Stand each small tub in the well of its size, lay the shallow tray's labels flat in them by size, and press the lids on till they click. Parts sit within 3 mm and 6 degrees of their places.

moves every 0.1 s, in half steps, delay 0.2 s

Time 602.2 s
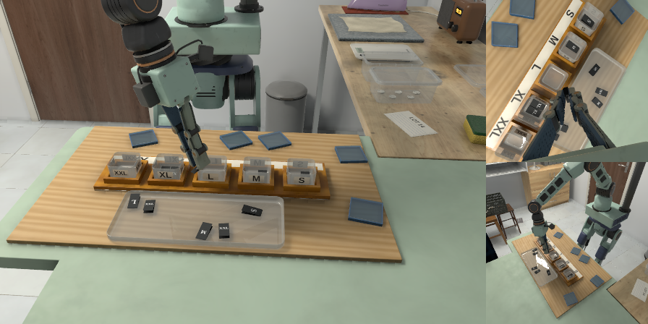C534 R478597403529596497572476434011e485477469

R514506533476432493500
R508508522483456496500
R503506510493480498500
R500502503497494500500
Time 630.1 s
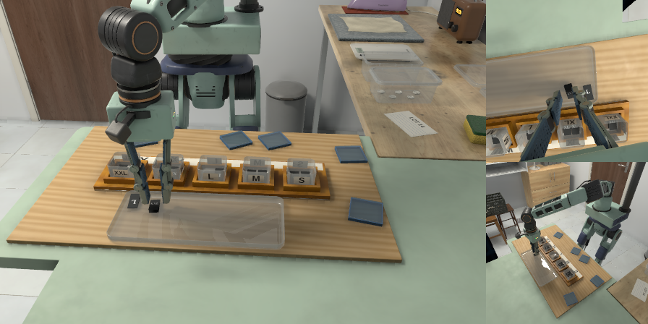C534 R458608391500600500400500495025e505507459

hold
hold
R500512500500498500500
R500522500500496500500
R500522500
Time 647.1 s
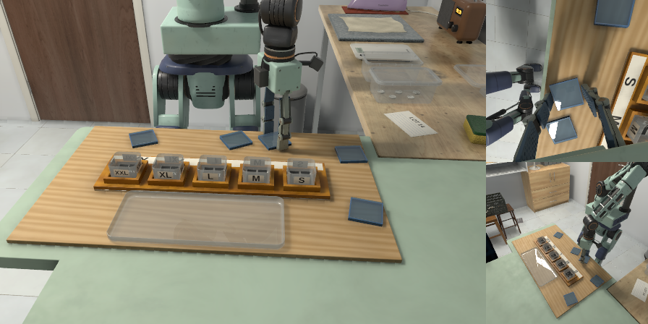C534 R518613451500600500537500407059e535478508

hold
R500492500
R500480500
R498460494498486501500
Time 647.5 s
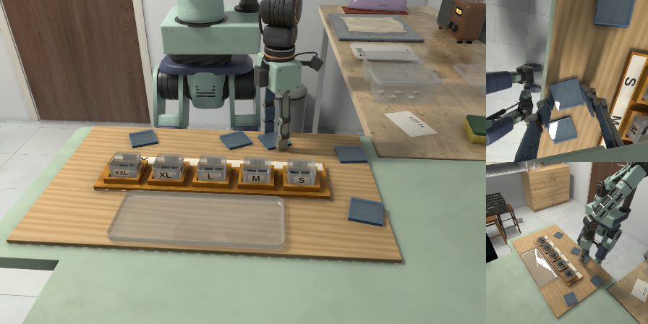C534 R518613451500600500537500407058e534478508

R494442479498464504500e484472521
R487438456498446504500e478476505
R479450430498438507500
R472468409498434507500
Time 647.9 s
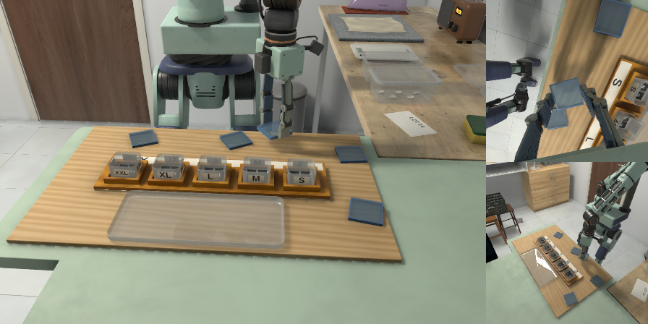C534 R517603448499600498553499415058e532474511

R470484400498430507500
R469494399498432507500
R469498396498432507500e480528431
R474504415498442507500
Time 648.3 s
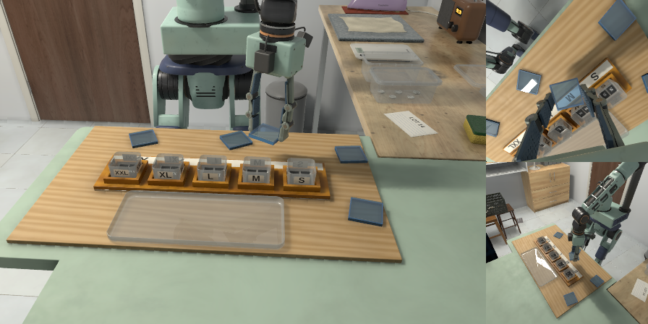C534 R511597425494600496591503458058e525475498

R483508441499458506500
R491508466498474504500
hold
hold
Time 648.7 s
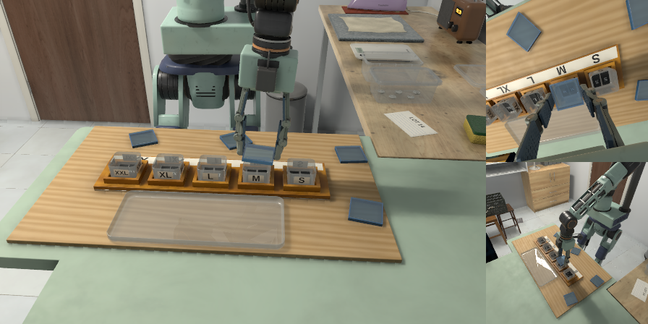C534 R507598411492599494599508490058e523480488

hold
hold
R500510500502498499500
R499518498
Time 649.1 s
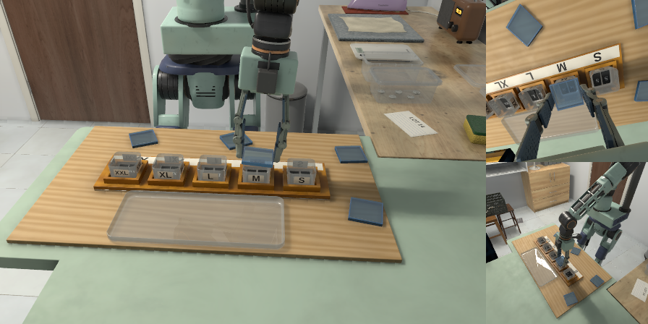C534 R507598411492599493599508491058e523480488

R496516495
R496506495
R497504497506500492500
R499506498511500485500
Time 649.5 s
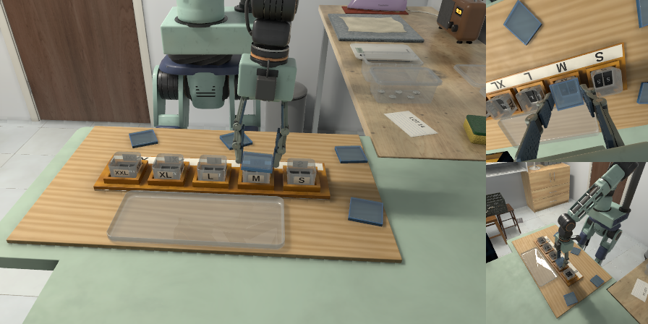C534 R506601411492599493599507492058e522481487

R497506497508500488500
R500504500505500493500
hold
R500502500
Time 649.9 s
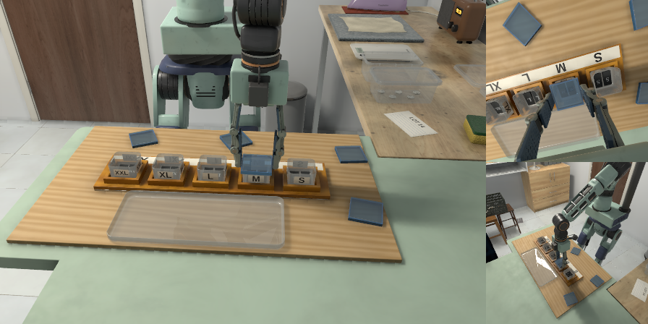C534 R506602410499600499600501492058e518482482

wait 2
R500510500
R500518500
R500522500
R500524500
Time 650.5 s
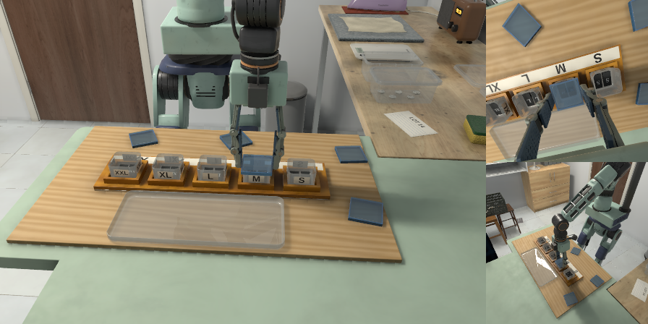C534 R506603410500600500600500492058e517482481

hold
R500520500
R500512500
R500502503500498500500
R500500503
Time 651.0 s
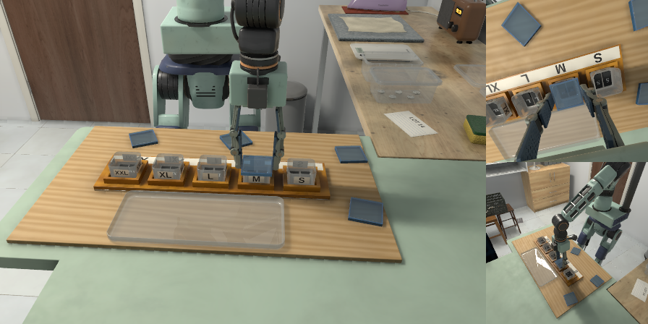C534 R506603410500600500600500492058e517482481

hold
R500502500
hold
R500502500500500500512
